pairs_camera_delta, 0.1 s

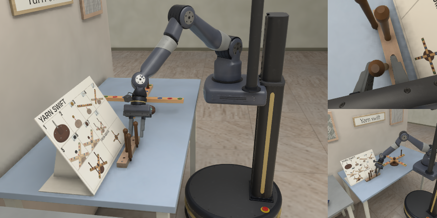R -114 104 1304, -5 99 -13, -99 -3 16, 34. Base. Camera 670, -4 -92 -39

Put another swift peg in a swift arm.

position x=+0 y=+0 z=+0 grip=-25 | base forward=+0 left=+0 turn_left=+0.0
